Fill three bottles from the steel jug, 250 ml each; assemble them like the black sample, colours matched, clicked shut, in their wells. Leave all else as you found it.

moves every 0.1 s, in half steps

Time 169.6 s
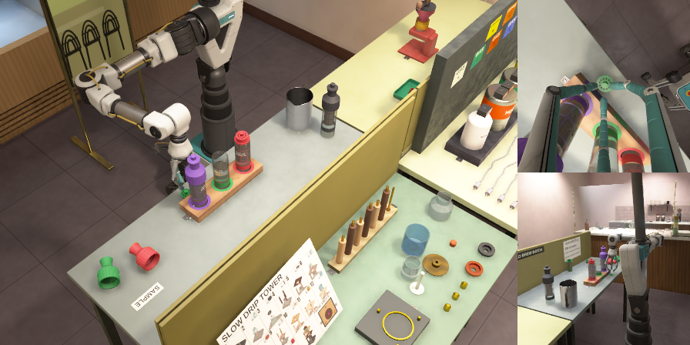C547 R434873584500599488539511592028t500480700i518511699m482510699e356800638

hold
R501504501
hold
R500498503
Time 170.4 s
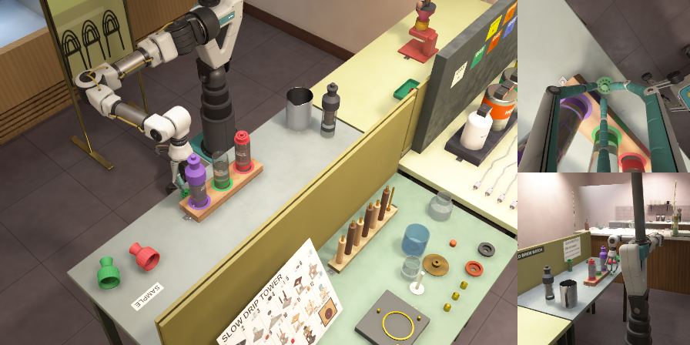C547 R434876584500599488539511591028t500480700i518511699m482510699e356801638

R500534503t500506500i496497500m504498500
R500532503
R500520503t500506500i496498500m503498500
Rt500506500i496498500m503498500
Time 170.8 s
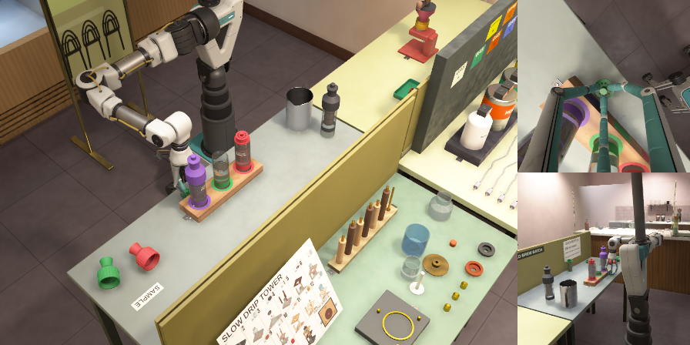C547 R434881584500599488539511591016t500487700i513507699m487508699e356800637

Rt500506500i496498500m503498500
Rt500501499i496498500m503498500
Ri496498500m504498500
Rt500505499i496498499m504498499
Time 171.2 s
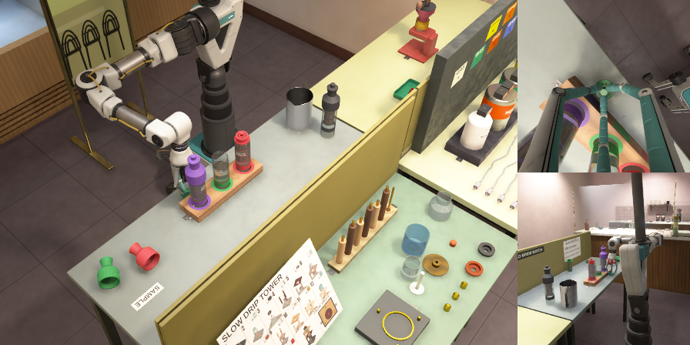C547 R434881584500599488539511591011t500489699i510506700m488506700e356800637

Rt500512497i491495496m510495496
Rt500516495i485491493m516492493
R500484503t500515494i484489492m517490492
R500460503
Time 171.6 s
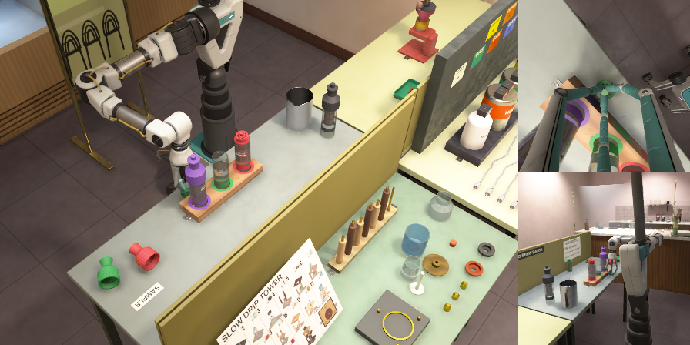C547 R434880584500599488539511591008t500492699i509506699m490507699e356800637

R500426503t500513495
R500394503e497502503
R500376503e504502496
R501366501e507498490
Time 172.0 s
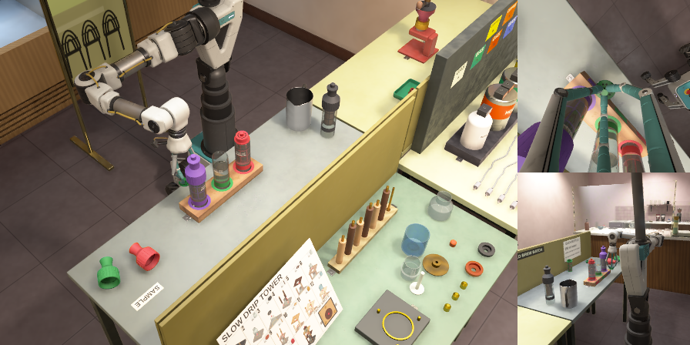C547 R433863584501599488539511591008t500492699i510506699m490507699e356800638

R501366501e516490482
R500364503
R500366503
R500366503
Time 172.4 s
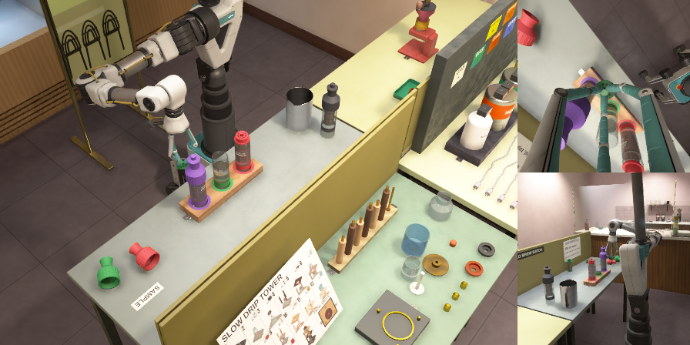C547 R433840584501599488539511591008t500492699i510506699m490507699e359798634

R501378504
R501400504
R500432506
R500462503
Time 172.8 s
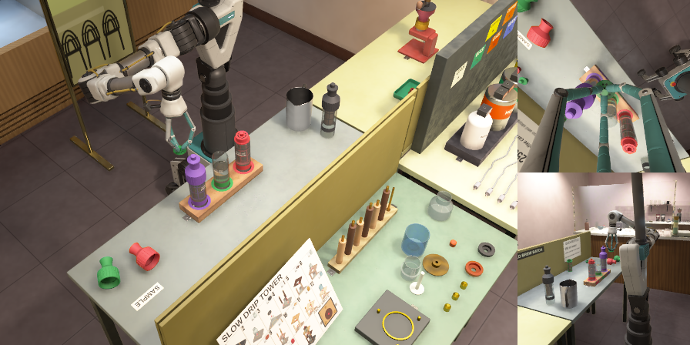C547 R434824584501599488539511591008t500492699i510506699m490507699e363793630

hold
hold
hold
hold
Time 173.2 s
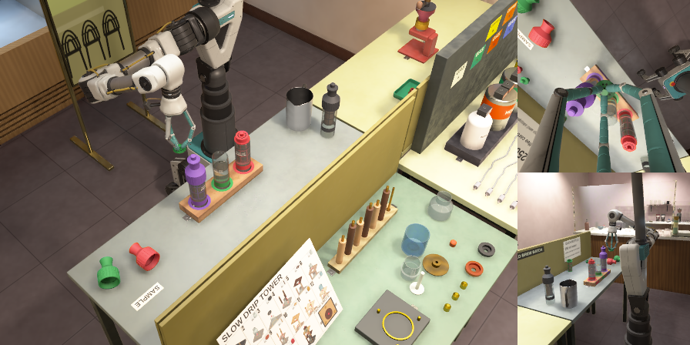C547 R434823584500599488539511591008t500492699i510506699m490507699e364793629

B501496500
B501488500
Rm516489493 B502477500
B503468501
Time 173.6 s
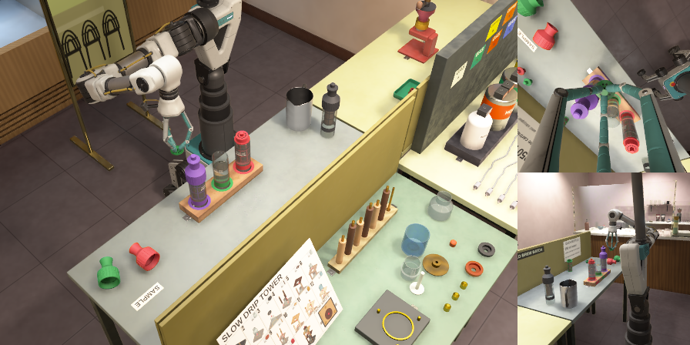C547 R431823580500599487539512591008t500492699i509506699m490506699e361793626

B505460501
R494502497 B505453501
B506447500
B506443500
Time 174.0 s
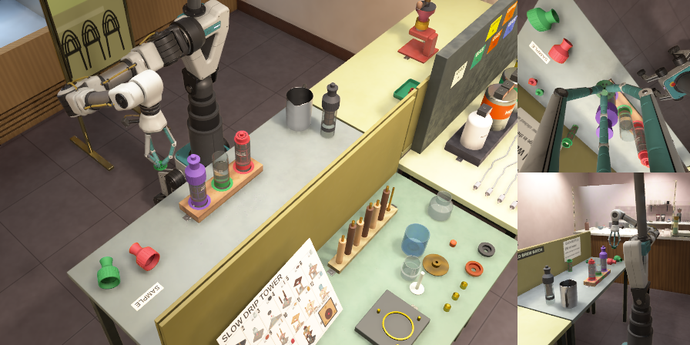C547 R418824562500599488539511592008t500492699i509506699m490506699e349793610

B506440501
B506438501
B507438501
B507438501
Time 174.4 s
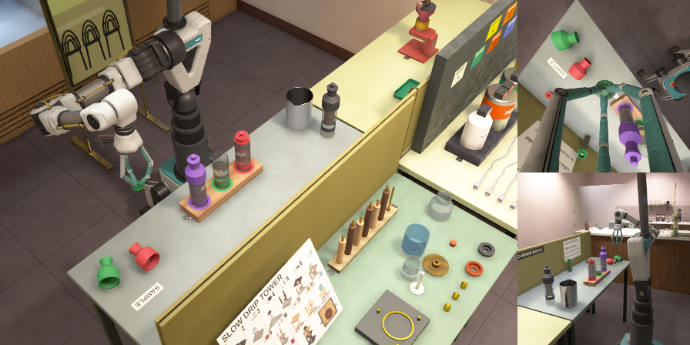C547 R402824540501599488538511592008t500492699i509506699m490506699e334793589

B507440501
B506444501
B505450500
B505456500
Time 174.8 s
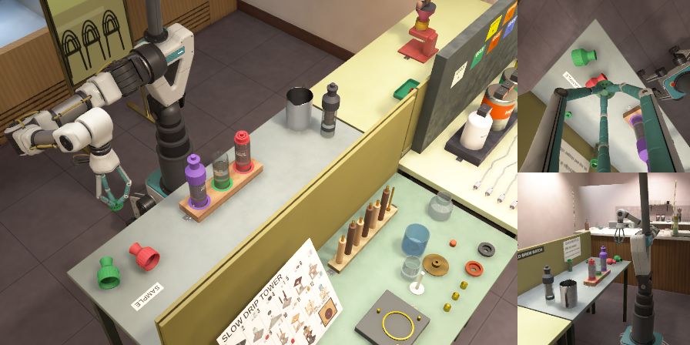C547 R388824522501599488538511592008t500492699i509506699m490506699e320793569

B504463500
B503471501
B502480501
B501489500
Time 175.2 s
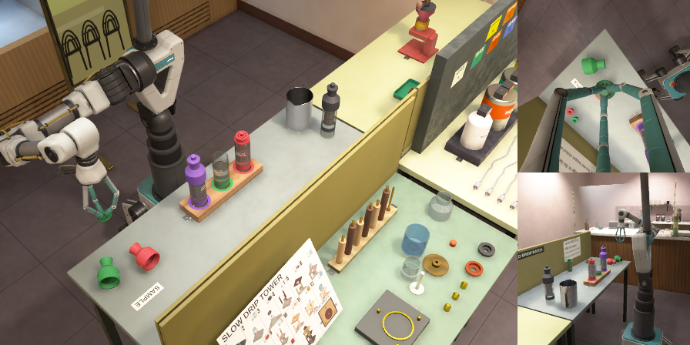C547 R382824512501599488538511592008t500492699i509506699m490506699e313792558

hold
hold
hold
hold
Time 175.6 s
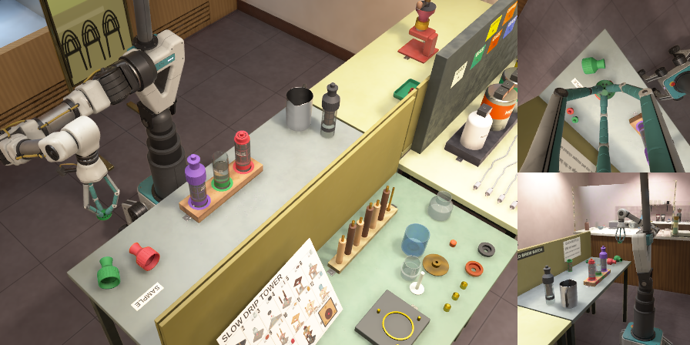C547 R383823513500599487538511592008t500492699i509506699m490506699e313792557

hold
Rt500512496i484489493m516489492
hold
hold
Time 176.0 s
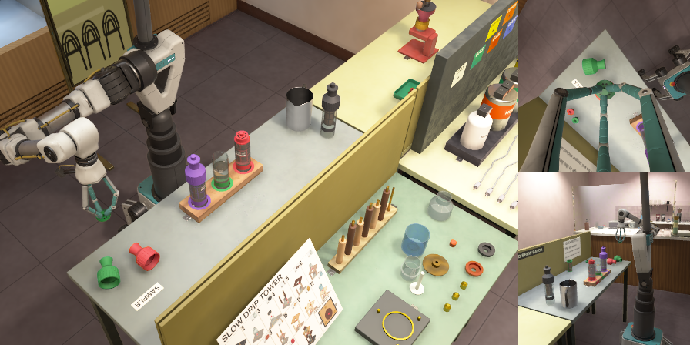C547 R382823513500599488538511592008t500491699i509506699m490506699e312793557

hold
hold
R525500506
R555502510500498500500
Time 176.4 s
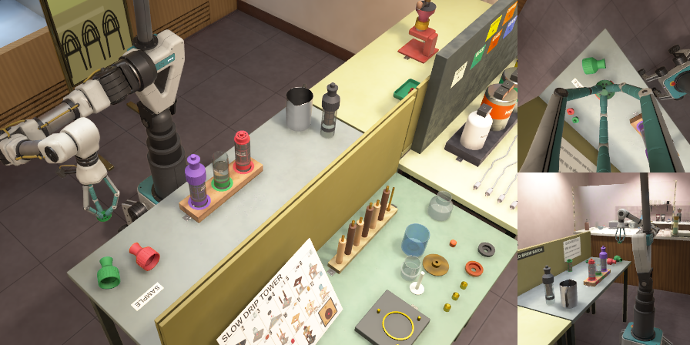C547 R384824513501599488538511592008t500491699i509506699m490506699e312793557

R593506514500496500500
R617510516500496500500
R629512516500494500500
R631512516
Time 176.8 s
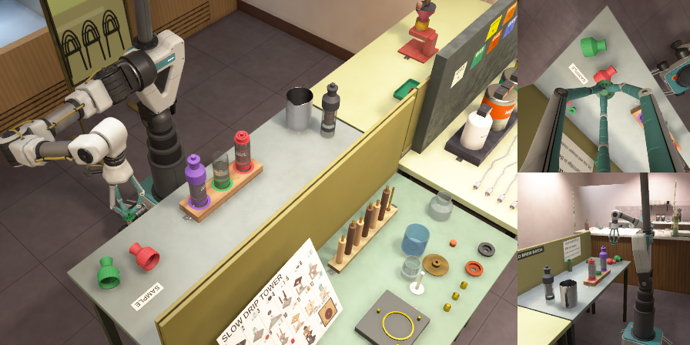C547 R404826515500599488535511593008t500491699i509506699m490506699e323786550

R633512514501494499500
R634512516501494499500e595464456
R633510514e596464461
R633510514500496500500
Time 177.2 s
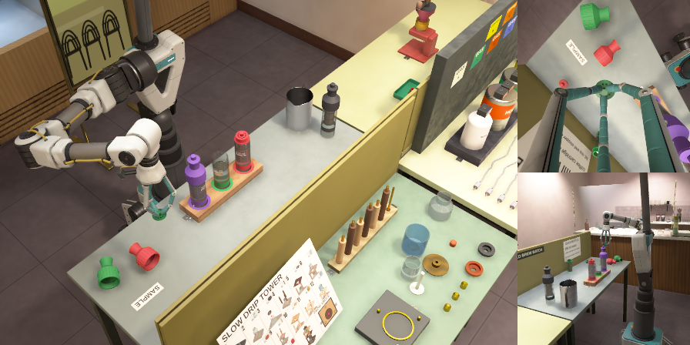C547 R427828517501599489533510594008t500491699i509506699m490506699e340780541

R633510514500496500500
R633512514501494499500
R633512512500494497500
R633510512500494497500
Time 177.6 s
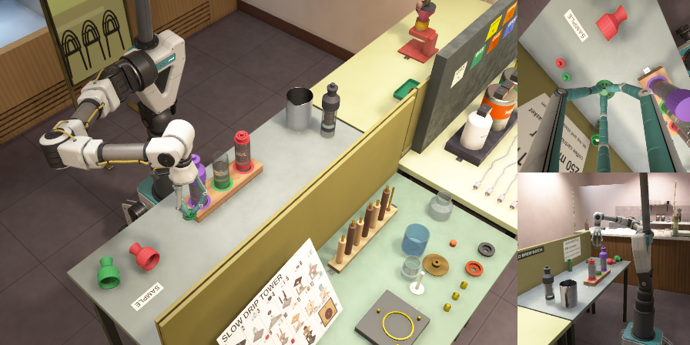C547 R449831518501599490530509595008t500491699i509506699m490506699e360775536

R631510513499494499500i485488493e617484490
R634510513
R633510514499496499500
R634510513500494497500i483491492
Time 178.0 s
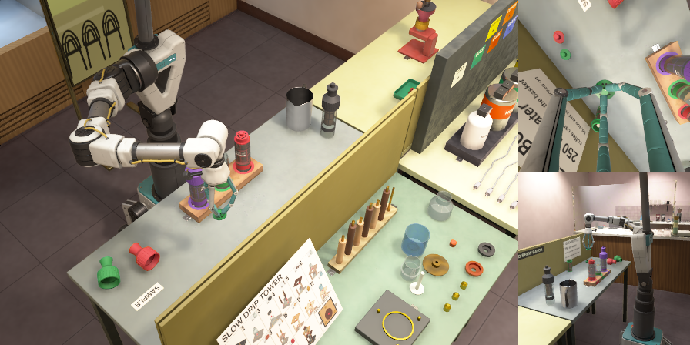C547 R473833520501599490527509596008t500491700i510504699m490505698e381772535

R631510513
R631512513500494500500
R631514513500494500500
R633516514
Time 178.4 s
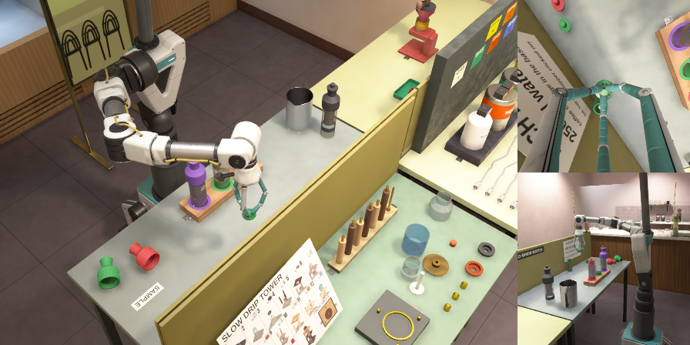C547 R496836522501600491524508597008t500491700i510505699m489505698e404772539

R630524514499496499500
R622530514499496499500
R593540514
R562540509
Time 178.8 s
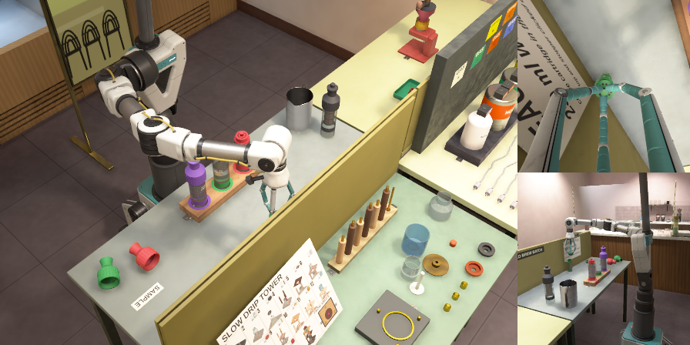C547 R515842524501600491522508597008t500491700i510505699m489505698e426776548

R531530506
R513514504
hold
R500500503
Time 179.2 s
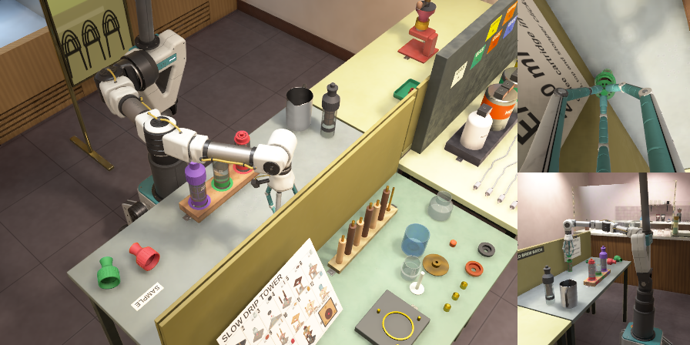C547 R518845524501600491522509597008t500491700i510505699m489505698e430778550

R500498503499500499500
hold
R499498504
hold
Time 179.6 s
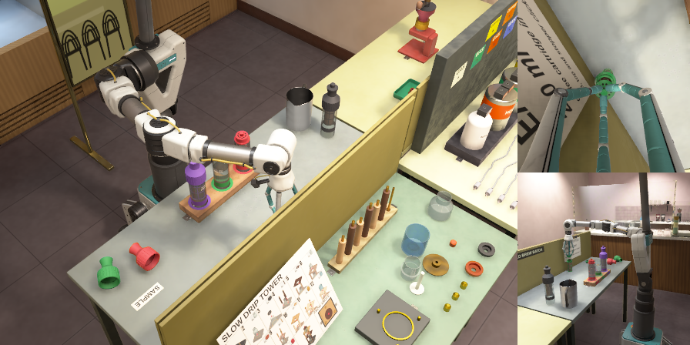C547 R518845524502600490522509597008t500491700i510505699m489505698e429778550

hold
R497506500
R496516499
R496528499
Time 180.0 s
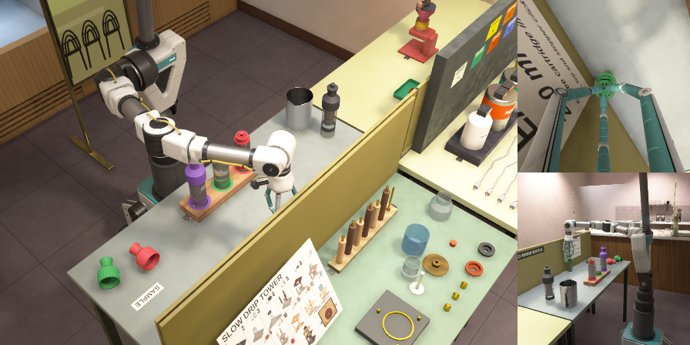C547 R518847523502600491522509597008t500491700i510505699m489505698e429779550

R497532500t500513495i483492493m516491493
R500526503
R499518504
R499512504503500500500
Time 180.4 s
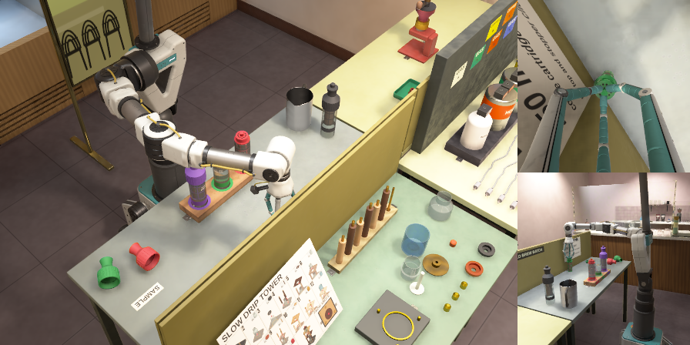C547 R518851523502600491522509597008t500492699i509505699m489506698e428781549

R500512503
R500514503507500501500
R501518501510498501500
R500524500514498503500
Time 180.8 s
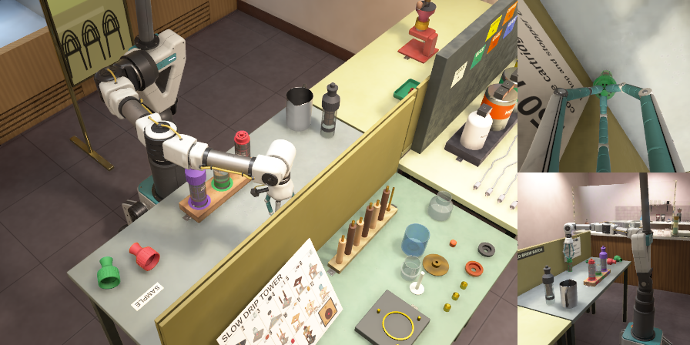C547 R518853524502600495522505598008t500492699i509505698m489505698e430783549

R500528500513500504500
R500530500508500503500
Rt500514495i484491494m516491494
hold
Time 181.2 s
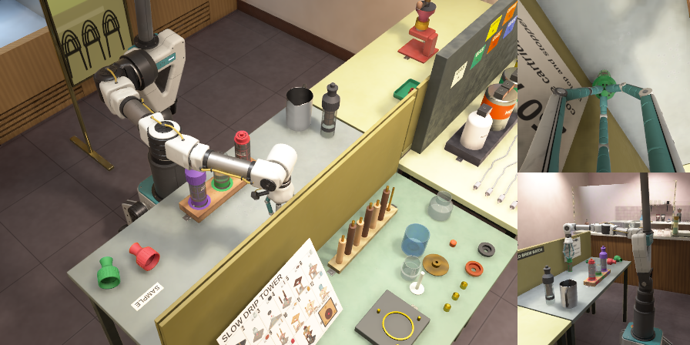C547 R518853523501600499521500598008t500492698i509506698m489506698e432784551

hold
R500506503
R499484504
R493456513
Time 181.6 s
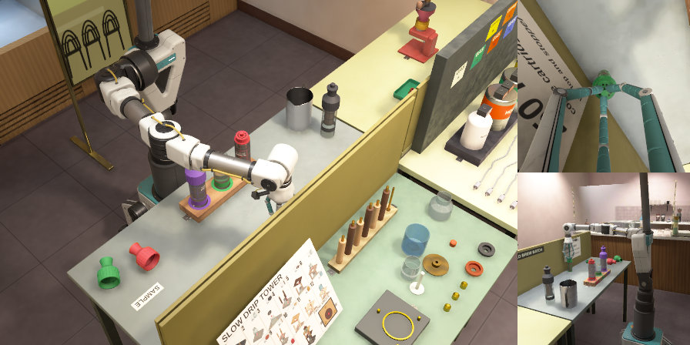C547 R518852523500600500521500598008t500493698i509506699m489506698e432784551

R483428525
R463408548
R449408568
R439416580
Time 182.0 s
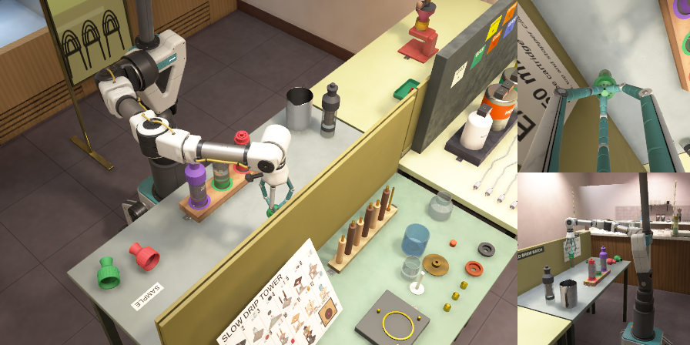C547 R512839531501600499521501598008t500493698i509506699m488506699e425777548

R435422588e435454474
R433426592t500512496i484489493m518491493e436460479
R432428593
R430430592
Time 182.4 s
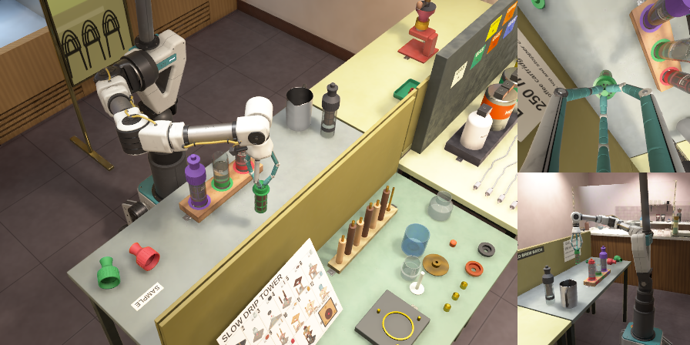C547 R501826546501600499521501598008t500493699i509506699m489506699e413769543

R432432590
R430432592
R429434593
R429436593
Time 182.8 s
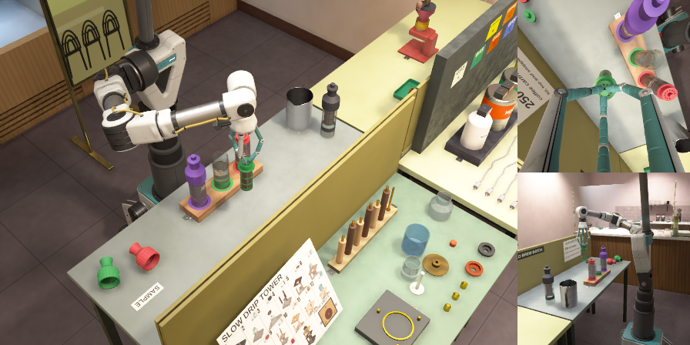C547 R489815561501600499521501598008t500493699i509506699m489506699e405764542

R428438595
R428442595e460456506
R426446596e455448508
R425458597e458454508
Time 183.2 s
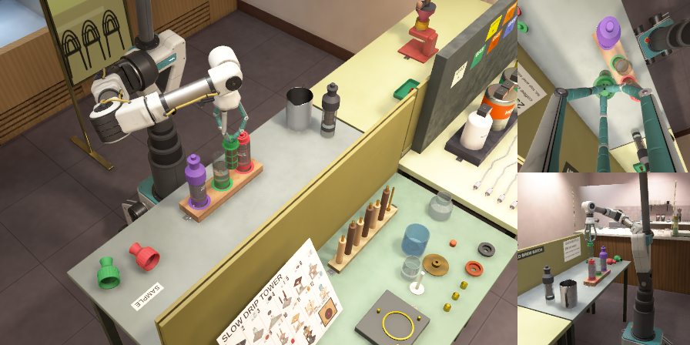C547 R476805577501600499521501598008t500493699i509506699m489506699e398757543

R429474593e466470506
R445498575e477490500
R465514549
R480516528
